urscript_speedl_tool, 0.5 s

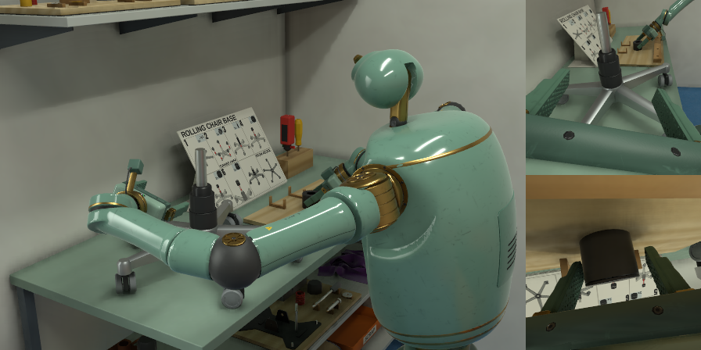R 141 704 1937, -76 62 18, -23 -1 -97, 73. L -227 472 1327, 33 16 93, 86 34 -37, 100. Base. Camera 750, -1 31 95, 100 2 0

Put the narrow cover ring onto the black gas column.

speedl(in_tool([0.001, -0.001, 0.003, 0.00, 0.00, 0.00]), a=5) # right
rq_move(179) # right
speedl(in_tool([0.000, 0.000, 0.000, 0.00, 0.00, 0.00]), a=5) # left
rq_move(23) # left
set_base([0.000, 0.000, 0.000])
